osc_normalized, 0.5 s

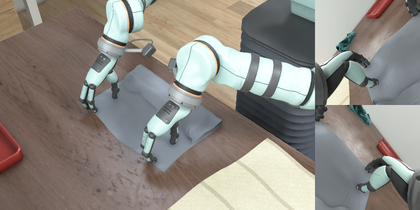R 699 -111 13, 0 0 -100, 100 1 0, 46, tips 13 10 105, 18 69 105, 3 69 105. L 695 87 12, 1 0 -100, -100 0 -1, 46, tips 13 -10 104, 17 -69 105, 4 -69 105. Base. Camera 1014 500 629, -44 -57 -69, -75 65 -6

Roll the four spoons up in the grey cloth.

[-0.002, 0.002, -0.011, 0.000, 0.000, 0.000, -0.06, -0.001, 0.020, 0.005, 0.000, -0.020, 0.000, -0.003, -0.018, -0.003, -0.001, 0.000, -0.012, 0.000, 0.000, 0.000, -0.06, 0.000, -0.023, -0.001, 0.000, 0.017, 0.000, 0.000, 0.023, -0.001, 0.000, 0.000, 0.000]
